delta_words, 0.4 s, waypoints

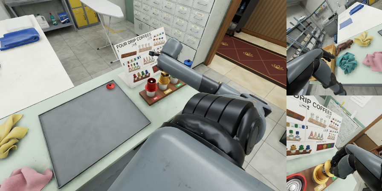R 135 476 600, 0 100 3, 29 -3 96, 7, tips 16 35 123, 25 59 124, 6 59 124, -14 42 56. L -586 296 -209, 1 100 0, 89 0 -46, 96, tips 17 13 122, 29 -106 123, 6 -107 125, -18 -107 121. Base. Head -52 50. Camera 659, 0 77 64, 100 0 0

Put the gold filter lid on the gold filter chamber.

R down 4 close 7t502511496i500494498m500495498r500499501 L right 0 B500500500
